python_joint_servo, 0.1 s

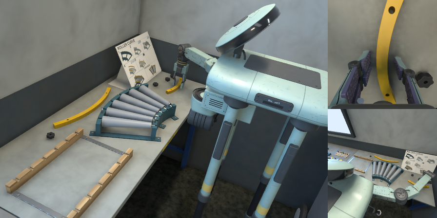R joints 90 101 -99 59 -76 88 57, 544 -577 810, 0 0 -100, 100 1 0, 46. Torso joints 578. Base. Camera 33 1082 1668, 28 -80 -53, -90 -41 14
arm.servo_j([1.577, 1.761, -1.729, 1.028, -1.326, 1.538, 0.993])
arm.gripper.move(0.046)
torso.move(0.578)
base.move(0.000, 0.000, 0.000)

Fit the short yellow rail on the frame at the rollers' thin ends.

arm.servo_j([1.576, 1.762, -1.729, 1.028, -1.326, 1.539, 0.993])
arm.gripper.move(0.012)
